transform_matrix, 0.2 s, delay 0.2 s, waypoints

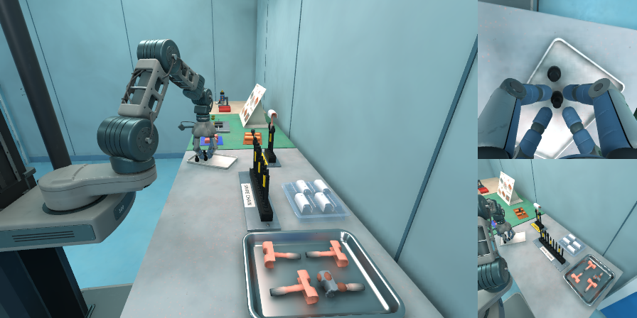R 410 392 38, 0 0 -100, 63 78 0, 28, tips 0 -24 157, 24 0 157, 0 24 158, -24 0 157. Base. Camera 446 -592 435, 11 91 -40, 99 -12 0
matrix: -0.777 0.630 -0.003 0.410 0.630 0.777 -0.001 0.392 0.002 -0.003 -1.000 0.038; gripper: 0.028; thumb: 0.000 -0.024 0.157; index: 0.024 0.000 0.157; middle: 0.000 0.024 0.158; ring: -0.024 0.000 0.157
base: 0.000 0.000 0.000

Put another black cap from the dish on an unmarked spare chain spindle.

matrix: -0.777 0.630 -0.002 0.410 0.630 0.777 0.001 0.392 0.002 -0.001 -1.000 0.037; gripper: 0.029; middle: 0.000 0.024 0.157
